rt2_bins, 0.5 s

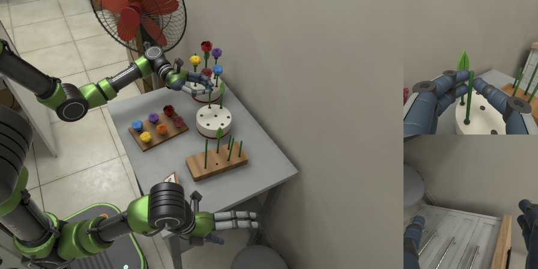R 447 -422 892, 76 -42 -49, 43 -24 87, 126, tips 0 -75 146, 12 74 147, -12 74 147. L 666 24 932, 64 -76 -10, -77 -64 -1, 3, tips 0 11 146, 12 -10 147, -12 -10 147. Base. Camera 213 -594 1606, 36 52 -77, 83 -55 2

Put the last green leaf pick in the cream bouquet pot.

0 128 128 128 128 128 128 0 128 128 128 128 128 128 128 128 128 99 114 124 132 128 108 224 128 132 128 128 122 128 128 123 128 128 128 128
